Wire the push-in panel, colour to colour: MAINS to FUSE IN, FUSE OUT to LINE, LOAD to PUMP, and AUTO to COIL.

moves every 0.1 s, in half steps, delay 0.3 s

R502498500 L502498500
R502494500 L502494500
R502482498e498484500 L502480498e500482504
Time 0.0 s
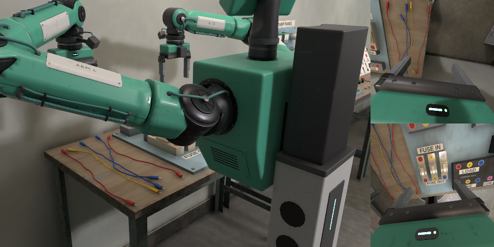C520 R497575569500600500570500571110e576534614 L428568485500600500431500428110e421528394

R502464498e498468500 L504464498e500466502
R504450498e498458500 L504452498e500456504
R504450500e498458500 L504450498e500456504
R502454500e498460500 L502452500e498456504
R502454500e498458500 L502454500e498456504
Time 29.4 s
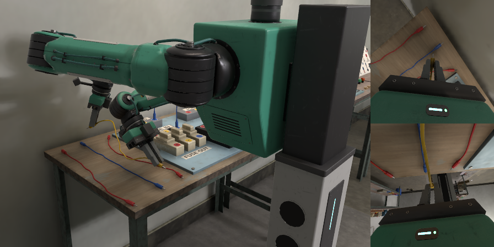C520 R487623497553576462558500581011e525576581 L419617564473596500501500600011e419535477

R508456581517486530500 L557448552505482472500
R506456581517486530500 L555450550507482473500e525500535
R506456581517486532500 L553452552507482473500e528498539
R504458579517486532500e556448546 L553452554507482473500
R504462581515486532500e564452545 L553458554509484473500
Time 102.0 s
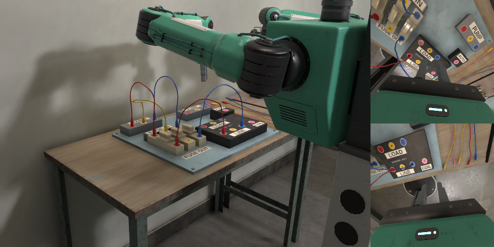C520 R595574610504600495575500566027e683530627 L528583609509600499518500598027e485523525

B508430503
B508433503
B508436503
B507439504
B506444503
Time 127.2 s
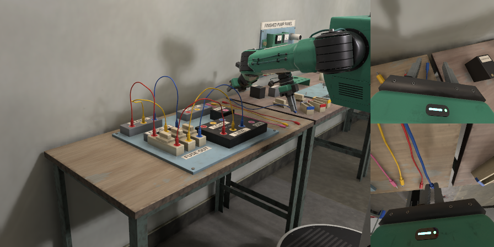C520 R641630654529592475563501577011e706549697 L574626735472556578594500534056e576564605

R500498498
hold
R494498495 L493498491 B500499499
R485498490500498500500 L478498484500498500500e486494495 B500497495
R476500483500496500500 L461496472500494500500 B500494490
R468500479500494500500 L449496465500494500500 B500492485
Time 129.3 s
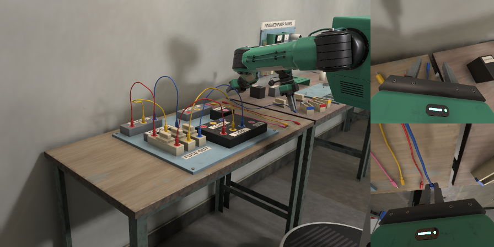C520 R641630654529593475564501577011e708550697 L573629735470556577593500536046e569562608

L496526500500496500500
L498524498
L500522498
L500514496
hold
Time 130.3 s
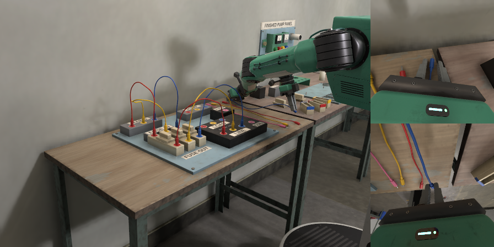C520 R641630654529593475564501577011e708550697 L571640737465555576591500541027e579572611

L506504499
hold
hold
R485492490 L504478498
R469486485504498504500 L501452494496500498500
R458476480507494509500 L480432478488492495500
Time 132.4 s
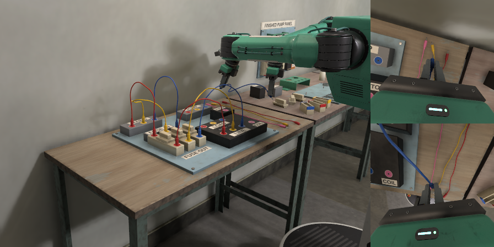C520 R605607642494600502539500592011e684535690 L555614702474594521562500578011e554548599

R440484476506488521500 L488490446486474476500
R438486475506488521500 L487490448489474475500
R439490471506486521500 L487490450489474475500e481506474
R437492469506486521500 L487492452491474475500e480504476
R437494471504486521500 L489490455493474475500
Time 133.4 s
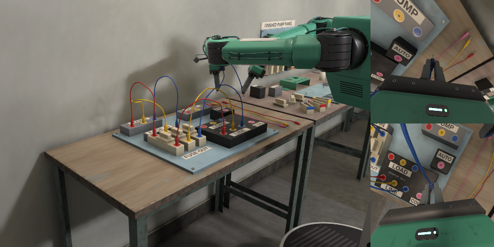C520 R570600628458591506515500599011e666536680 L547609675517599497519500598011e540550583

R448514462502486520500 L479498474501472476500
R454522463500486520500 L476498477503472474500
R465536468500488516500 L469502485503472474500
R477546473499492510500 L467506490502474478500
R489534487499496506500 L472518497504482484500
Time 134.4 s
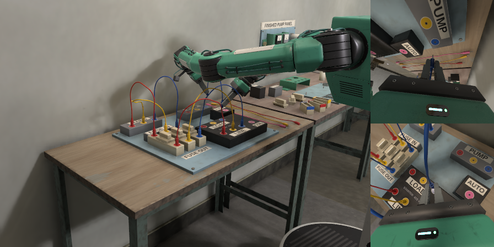C520 R548612613436577497495500600011e655550670 L533613664554583514474500597011e534561568

hold
hold
R504498500 L504496500e503494508
L506496503
L506496501
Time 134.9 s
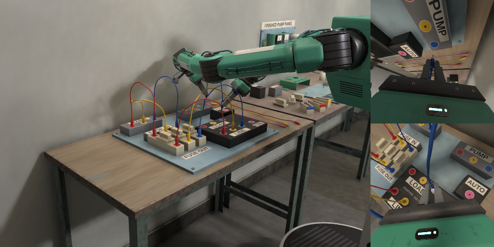C520 R548612613436577497495500600011e655550670 L532614664554583515473500596011e534562568

R504498500
hold
hold
R506514501 L498510498
R508530501 L496524496
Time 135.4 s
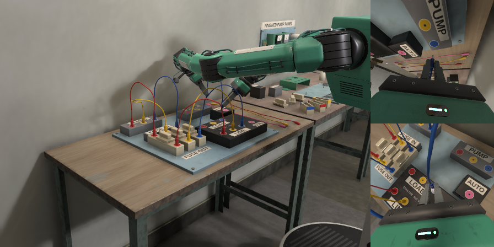C520 R548612613436577497495500600011e655550671 L533614664554583515474500596011e534561568

R506534501 L498530496
R504528500 L500528498
R502522498 L502522500
R502516498 L504516500
R502512498 L504510498
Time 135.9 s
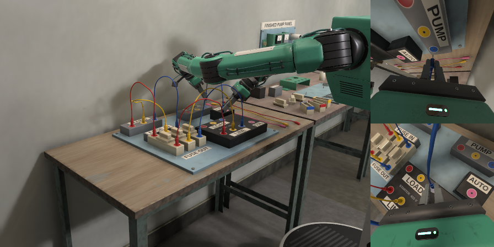C520 R549618614436577497495500600011e656553670 L532619664554583515474500596011e534563568

R504508500 L502508498
R504510500 L502510498
R504514500 L504514498
R502516500 L504516498
R502520500 L502518498
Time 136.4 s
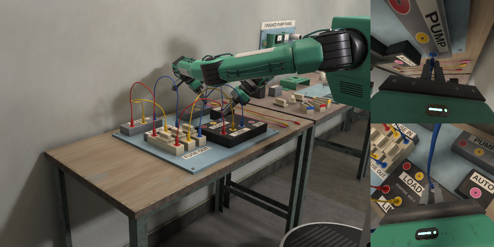C520 R549623614436577497495500600011e656556670 L532623664554583515474500596011e535565569

L502516498
R502512498
hold
hold
R502520498 L502518500
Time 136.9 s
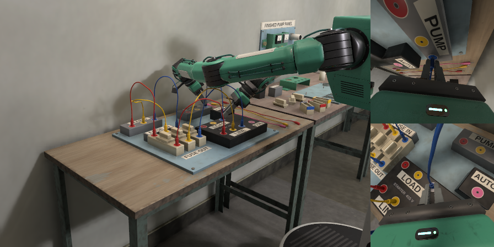C520 R549625614435576497495500600011e656559669 L532625664554583515474499596011e536567570

R502528498 L502528500
R502536498 L502534500
R502540498 L502536500
R502536498 L502538498
L502534498
R502516498 L502516498e498498500
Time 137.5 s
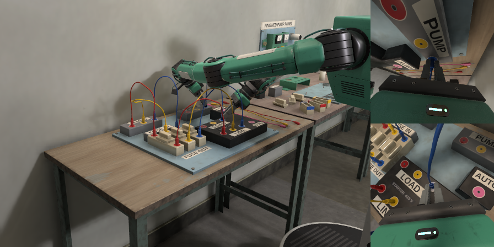C520 R549626614434575497495499600011e656560669 L532627664555582515474499596011e537568571

R502502498 L502502498e494492495
R502498498 L502500498e496494498
hold
hold
hold
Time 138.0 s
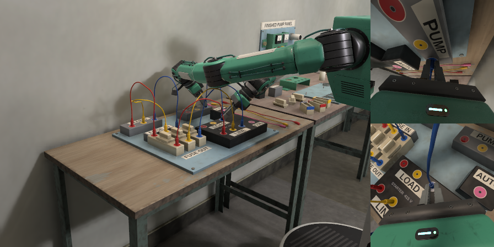C520 R549627614435576497495500600011e656560669 L532628664555582515474500596011e537567571

R504498498500500498516 L502500498500498502516
hold
L502498500500500502500
L502496500
R510490501 L498488498
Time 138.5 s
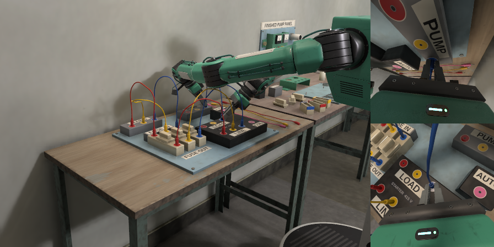C520 R549627614436577497495500600021e656559669 L532628664554583515473500596017e536567570

R524472501 L485470492
R542452500500502498500 L476456498500500504500
R559438498499508492500 L483456510497502514500
R570442499500514484500 L494466523493504525500
R579468498501520476500 L497478526493504531500
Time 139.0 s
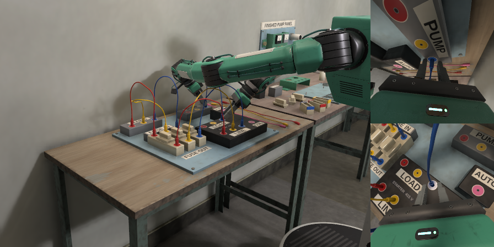C520 R551625614436577497495500600027e657558670 L530625663554583515473500596027e536566570

R584494501499522470500 L500486522492504535500
R584506503497524468500e509490509 L500488518492504535500
R584506507495524469500e513498509 L502486518492504535500e511470531
R582508509493524469500 L504484521492506535500e514464536
R579508510493524469500 L506482523492506535500e518468536
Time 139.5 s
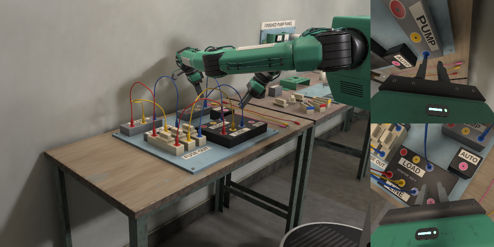C520 R569614614450586504508500600027e661547676 L527618668534593509476500597027e537558575

R577510510491522469500 L506482523492506535500
R575510514491522469500 L507484525494506536500
R573508514489522469500 L509484527494508536500
R571508513487522470500 L513484528494508536500
R567508513487522470500 L517484530494508536500
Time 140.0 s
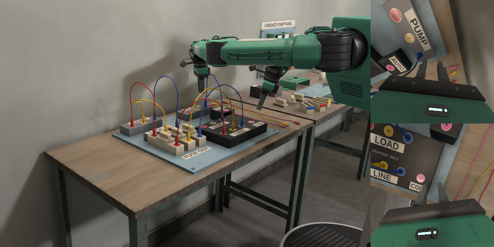C520 R590616616477597507530500595027e665546679 L527614674503600501481500598027e540549582

R565508515487522472500 L519488530496510534500
R563506515485522472500 L521492532496510534500
R561508514483520472500 L521494534498512534500
R559510512483520474500 L526498537498514534500
R557508512481520474500 L528502537498514534500
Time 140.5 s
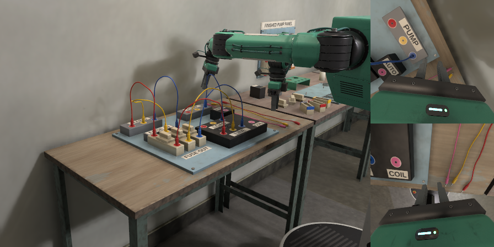C520 R608619620504600498549500587027e673549684 L530611682471596497489500599027e547544592

R555508512481520474500 L530508539501516532500e548504543
R553508514478520476529 L530512539501518530529e548504539
R551508511478520476500 L532514540503520530500e546514537
R549508511478520478500 L536518540503522528500e545522533
R547508509476520477500 L536524540505524527500e541526528
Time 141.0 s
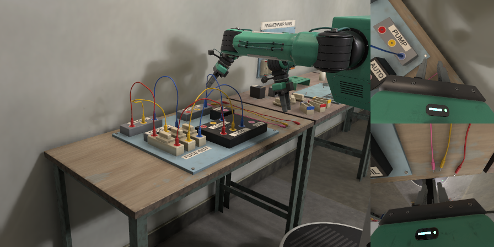C520 R624621624526594478565500576027e684555689 L536611693443582501502500600027e557543602

R545508511474520479500 L536526542505526525500e541528526
R545508509474520479500 L536530540506528523500e538528522
R543508509474520479500 L533534534506524519500
R543506509474518481500 L522540524505516513500
R543506509475516485500 L510538515504510504500
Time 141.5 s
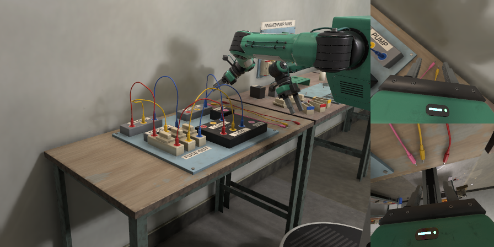C520 R637624627538579452578501563056e698563693 L545617704426564517523500597056e568547610

R543506511481512488500 L505522507
R537504508489508493500
R520500502 L500498496500500500500
hold
hold
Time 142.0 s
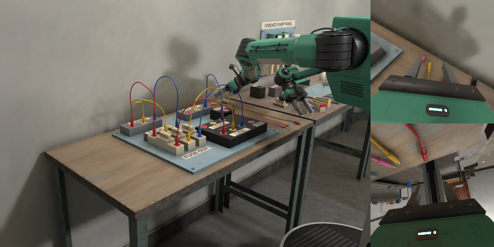C520 R649626630539560430587500549056e713570693 L550626711423556530536500593056e574554613

hold
hold
hold
R498500498 L498496496
hold
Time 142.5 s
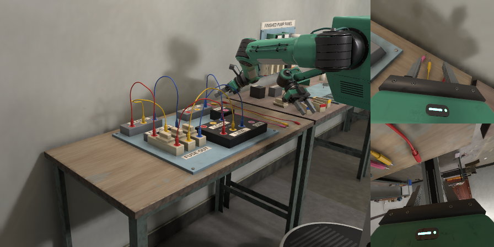C520 R651626631539558429588500548056e716571694 L550626711423556530536500593056e574554613

R498500496 L498498496
hold
hold
L494514497500498500471
L488532499
L484540500500498500500
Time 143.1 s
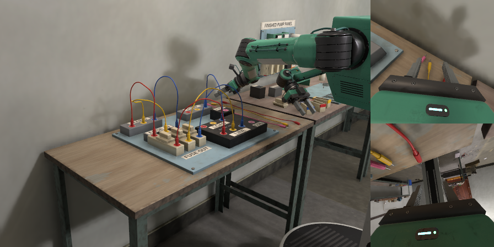C520 R651626631539558429588500548056e716571693 L549626711423556530536500593056e573554613

L484536500
R500498498 L490530499
L496526498
L498524498
L500524496
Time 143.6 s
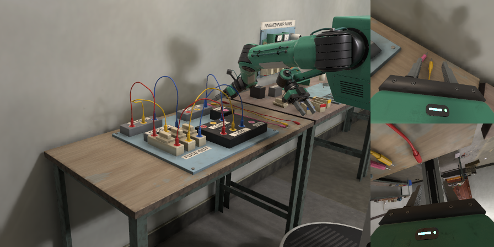C520 R651626631539558429588500548056e716571694 L546634711422556528534500594042e577561613

L500512496
hold
L500506498
L500506498500498498473
hold
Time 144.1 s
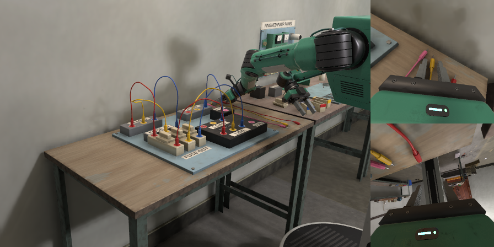C520 R651626630539558429588500548056e716571694 L546640712422556528534500594027e580566613

hold
hold
hold
hold
R486498501 L502488498498502496500
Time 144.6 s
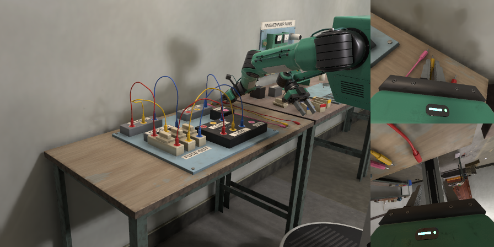C520 R651626630539558429588500548056e716571693 L546640711422556527533500594011e581566614

R471498505 L502474498497502490500
R459498506e460496496 L501470494494502481500e472466495
R453498505 L505476488491500475500
R449498505 L510482485489500471500
R449498507 L508486485489502469500
R447498507 L509486487489502469500
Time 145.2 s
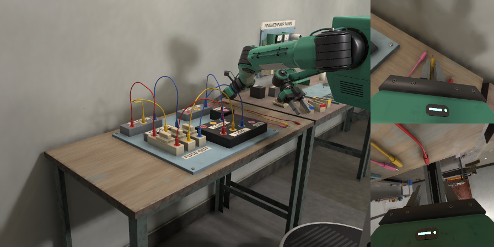C520 R644626632539558429588500548056e711571693 L546636711428564526534500594011e577561613

R447498507 L509484487489500469500
R449498507 L509484487487500468500
R453500507 L509484487489502469500
R467500505500500500500 L509484489491502475500
R484498502 L507486491494502483500
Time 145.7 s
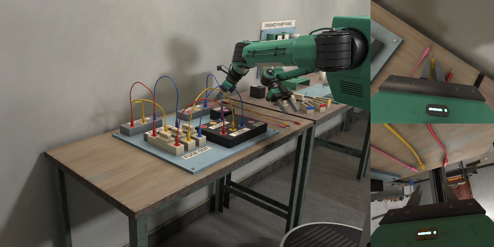C520 R630626635539558429588500548056e698571690 L549632708450584519535500594011e569556610

R496498500 L507492495497500490500
L502496496
hold
hold
R507516493500502500469
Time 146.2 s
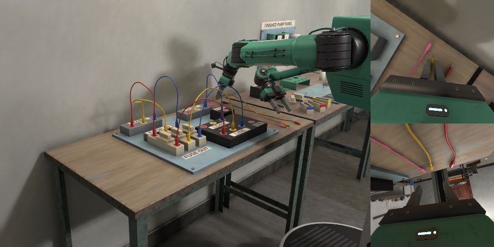C520 R624626636539558429588500548056e692572688 L550630707466593514536499593011e567555608

R513536487500504500500
R516544486
R513542487500502500500e505518494
R509536489500502500500
R507530493
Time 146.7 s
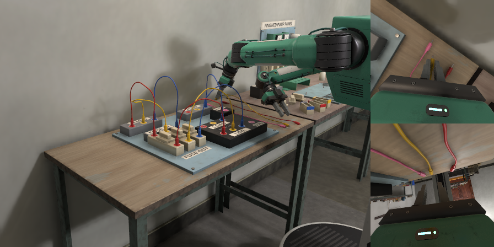C520 R626631634538558428588500547025e693574687 L550630706465593514536499593011e567555608

R502528496
R500526498
R500516498
R502508498502500500475
hold
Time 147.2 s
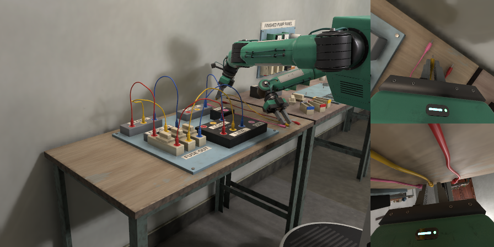C520 R627641633537558427589500546025e694578686 L550630707465593514536499593011e567556608

hold
hold
hold
hold
hold
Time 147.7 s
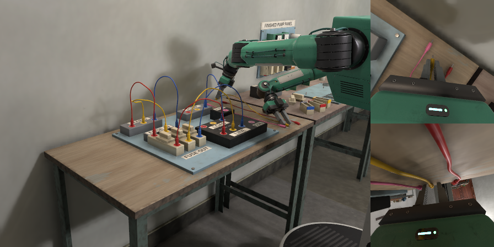C520 R628641633538557427589499546017e693579685 L550630706465593514536499593011e567556608

hold
R498482496 L492480479
R496454498504500502500 L486460460498498500500e455468471
R490422501511498507500 L480436446498498496500
R483408504519494510500 L478420439497496492500
R473410507525490513500e474424515 L476412437495496489500
R463420512527486515500 L478412437495496489500
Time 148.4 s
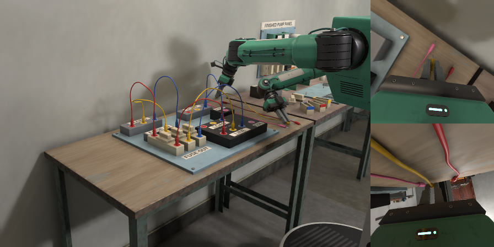C520 R627637633538558428589500546011e694577687 L549626703465593513535500594011e561552605

R452428515528486517500 L481416436495494487500
R446432516530486519500 L483418434495494487500e459458451
R440434520530486521500 L483418432495494487500e461460448
R433438523528486521500 L485418428495494487500e463464446
R427442525526486521500 L488422424493494485500e466470442
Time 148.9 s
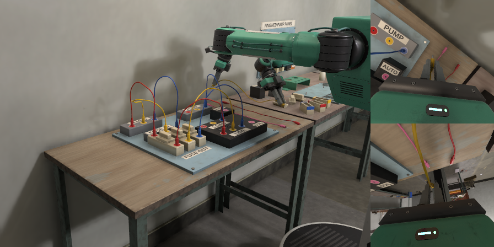C520 R619615636535577446584500554011e688558690 L543605687473596510532499595011e545540590

R423444526526486523500 L488426422493494485500e468470438
R419448528526484523500 L488430418496492483500
R414448529526484523500 L491434415496492483500
R410452531526484525500 L493440411494494483500
R406456534524484525500 L496446407494494481500
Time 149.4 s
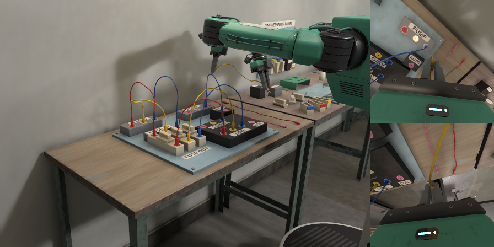C520 R599599643523593472576500565011e675541686 L539585668484599505527500596011e534530573

R404460536523484527500 L498454403494492481500
R402464536521484526500 L500462400494492481500e478500417
R400468536519482526500 L501472398494492479500e481504412
R398472536519482526500 L503484396496492477500e485508410
R396478535519484526500 L503504396496492477500
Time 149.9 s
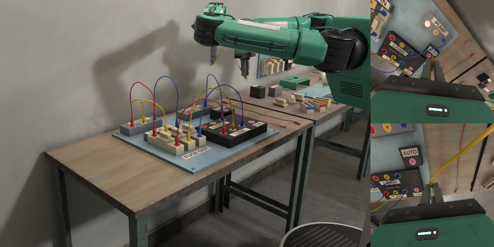C520 R574587651505600496566500576011e662530676 L537570644500600501520499598011e527526552

R396484533517484526500 L502522400496490477500
R394496531515482526500 L501542410495490475500
R397510525513482528500 L502562424495492473500
R407536508513482528500 L500578444497492474500
R422558492513482526500 L500588460499490474500e503536456
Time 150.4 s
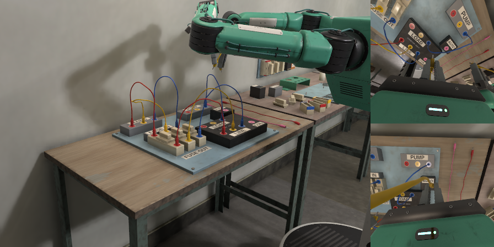C520 R546580661482598512553500585011e649528663 L537569617519598498512499599011e523530526

R451578473511482525500 L501594476499488474500e503530474
R478588461509482525500 L501598486499488472500
R498596460506484523500 L503600494499492476500
R504592464504486519500 L502594498500494482500
R507578475503490512500 L502570500501496490500
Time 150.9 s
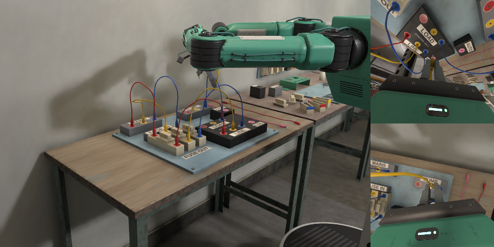C520 R523590661458589518538499593011e640537652 L537590603543590499503500600011e523540511

R505558486 L502540498
R504530496 L504514498
R504508498
hold
L502498500
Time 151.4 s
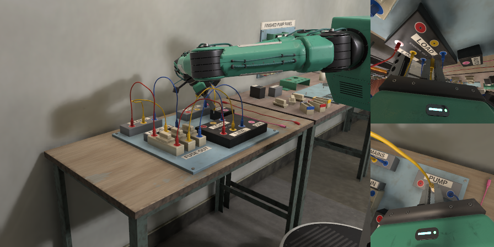C520 R522613653444581516528500596011e644549657 L537612602556583501498500600011e524548512

hold
hold
R506496501 L504496500
L504498502
R506496501 L504498502
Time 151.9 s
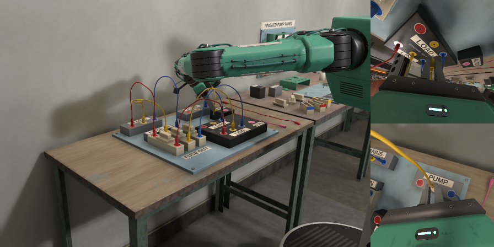C520 R522614653445582516528500596011e643550657 L537612602556583501498500600011e524548512

hold
hold
hold
R506514501 L500510496
R506530503 L499524494
R504534502 L498532496e499504510
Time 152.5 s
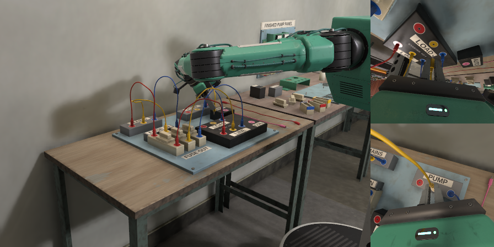C520 R523614654445582516528500596011e644550657 L537612602556583501498500600011e524548512

R502528500 L502528500e499502512
R504522498 L504520500e499506512
R506516499 L504516498e499508508
R504510498 L502510500e499508508
R502506498 L502506500
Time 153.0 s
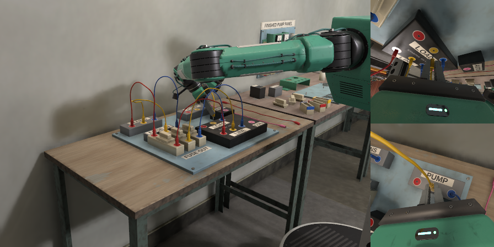C520 R523621654445582516528500596011e644554656 L536619602556583501498500600011e524549513

R502508498 L502510500
R504514498 L502514498
R504518498 L502516498
R502520500 L502518498
R502516498 L502516498
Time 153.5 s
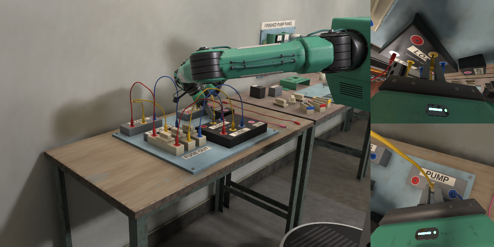C520 R523624654444582516528500596011e643556656 L536622602556583501498500600011e524551514

hold
hold
R502520498 L502518498
R502528498 L504526500
R502534498 L504532500
